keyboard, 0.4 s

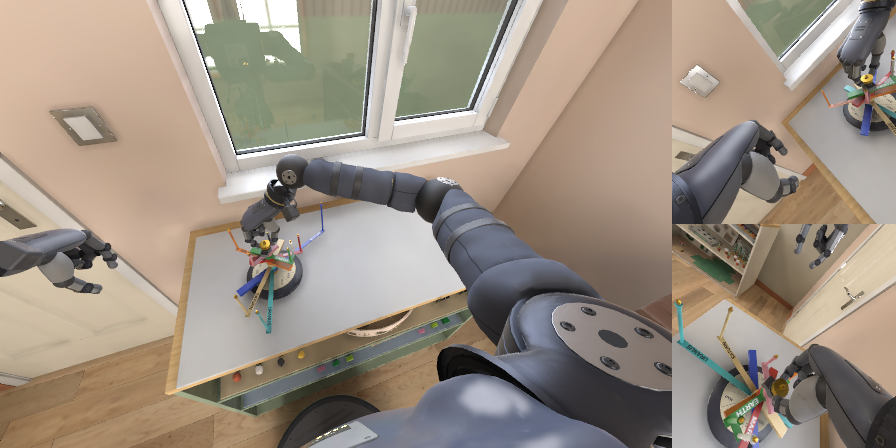R -189 463 378, 0 100 0, -97 1 -23, 10, tips 14 29 124, 15 66 125, 6 43 70, -10 40 62, -21 40 56. L -423 354 216, 0 100 2, 11 2 -99, 20, tips 15 -22 125, 15 -72 126, 6 -43 74, -10 -40 66, -21 -39 60. Base. Head -26 46. Camera 624, 0 72 70, 100 0 0

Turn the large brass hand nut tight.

R> e39 x10 middle 0 0 -3 ring 0 1 -3 little -1 1 -3
